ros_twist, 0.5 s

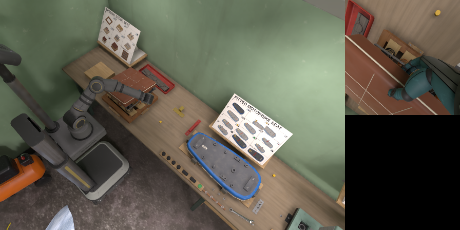R 514 -95 207, 25 94 -25, 0 -26 -97, 47, tips 16 13 105, 17 73 105, 3 72 105. Base. Camera -79 -826 1515, 41 29 -86, 67 -74 7

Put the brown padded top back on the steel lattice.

twist: {linear: {x: 0.001, y: -0.017, z: -0.072}, angular: {x: 0.29, y: 0.01, z: 0.00}}
gripper: {position: 0.032}
thumb: {thumb_x: -0.003, thumb_y: 0.000, thumb_z: 0.000}
index: {index_x: 0.000, index_y: 0.000, index_z: 0.000}
middle: {middle_x: 0.000, middle_y: 0.000, middle_z: 0.000}
cmd_vel: {linear: {x: 0.000, y: 0.000}, angular: {z: 0.000}}
